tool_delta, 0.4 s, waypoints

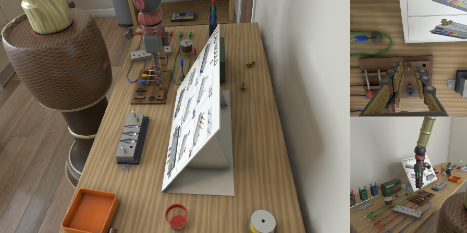R -113 593 792, -1 100 0, -10 0 -100, 24. Camera 672, -7 71 70, 99 10 0

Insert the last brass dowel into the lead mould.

R500501528500500500500
